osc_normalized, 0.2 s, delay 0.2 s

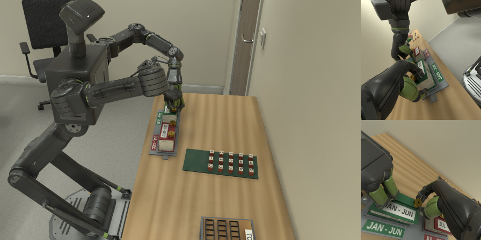R 402 51 89, 7 0 -100, 99 -13 7, 13, tips 6 33 123, 24 62 126, 7 60 124, -10 41 60, -21 40 55. L 372 170 76, 0 -27 -96, -1 96 -27, 33, tips 16 -23 124, 24 -71 125, 6 -70 125, -10 -40 66, -22 -39 60. Base. Camera 469 -1237 880, -2 84 -55, 100 5 3

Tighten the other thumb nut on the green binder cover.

[-0.005, -0.004, -0.001, -0.012, -0.003, -0.162, 0.82, -0.004, -0.019, 0.001, 0.000, 0.000, 0.000, 0.000, 0.011, 0.001, 0.000, -0.001, 0.006, 0.000, 0.000, 0.000, 0.000, 0.000, 0.000, 0.000, 0.000, 0.000, 0.21, 0.000, 0.000, 0.000, 0.000, 0.000, 0.000, 0.000, -0.006, 0.000, 0.000, 0.000, 0.000, 0.000, 0.000, 0.000, 0.000, 0.000, 0.000]
